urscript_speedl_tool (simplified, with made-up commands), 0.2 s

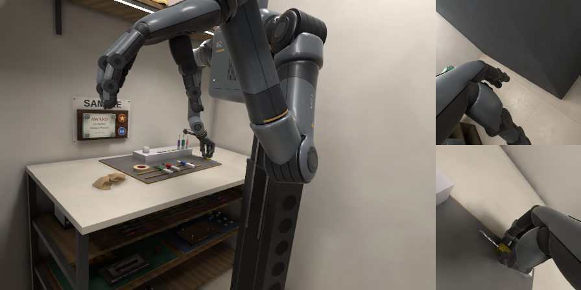R -28 373 1454, 12 99 -8, 60 0 80, 9, tips 17 34 123, 25 60 125, 6 59 124, -13 41 58. L -82 18 346, -1 100 0, 89 1 45, 96, tips 17 13 122, 29 -106 123, 6 -107 125, -18 -107 121. Base. Camera 402, 2 20 98, 99 -11 0

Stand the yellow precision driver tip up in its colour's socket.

right: speedl(in_tool([-0.007, -0.001, -0.045, 0.04, -0.02, -0.01]), a=5)
right: rq_move(255)
right: set_thumb([0.000, 0.000, 0.000])
right: set_index([0.000, 0.000, 0.000])
right: set_middle([0.000, 0.000, 0.000])
right: set_ring([0.000, 0.000, 0.000])
left: speedl(in_tool([0.000, 0.000, 0.000, 0.00, 0.00, 0.00]), a=5)
left: rq_move(0)
left: set_thumb([0.000, 0.000, 0.000])
left: set_index([0.000, 0.000, 0.000])
left: set_middle([0.000, 0.000, 0.000])
left: set_ring([0.000, 0.000, 0.000])
set_base([0.000, 0.000, 0.00])
